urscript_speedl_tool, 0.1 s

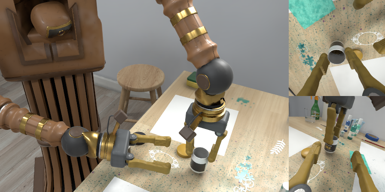R 48 493 468, 99 11 -8, -8 0 -100, 70. L 138 494 478, 0 100 0, -91 0 42, 37. Camera 1314, 0 57 82, 100 0 0

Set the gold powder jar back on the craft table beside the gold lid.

speedl(in_tool([0.000, 0.000, 0.000, 0.00, 0.00, 0.00]), a=5) # right
rq_move(76) # right
speedl(in_tool([-0.003, -0.007, 0.023, 0.00, 0.00, 0.00]), a=5) # left
rq_move(253) # left
